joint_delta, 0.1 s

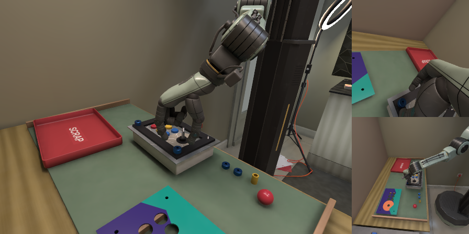R joints -54 39 44 -37 -80 90, 560 451 921, 0 0 -100, 86 -51 0, 29, tips 19 23 148, 20 90 150, 8 52 89, -14 48 79. Torso joints 813. Base. Camera 688 860 1166, -26 -87 -41, -96 27 3

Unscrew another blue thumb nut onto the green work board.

R499499502500499500499t500500500i500500500m500500500r500500500 B500500500
